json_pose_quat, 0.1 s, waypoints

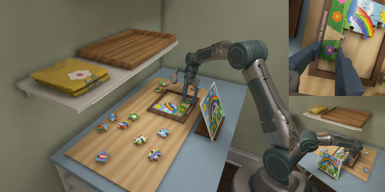R 597 -209 36, -7 29 -96, 98 22 0, 44. Base. Camera 75 653 694, 60 -59 -54, -71 -71 -1
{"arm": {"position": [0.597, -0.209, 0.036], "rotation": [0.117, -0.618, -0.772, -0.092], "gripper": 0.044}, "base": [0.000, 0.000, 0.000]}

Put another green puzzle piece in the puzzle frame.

{"arm": {"gripper": 0.054}, "base": [0.000, 0.001, 0.000]}
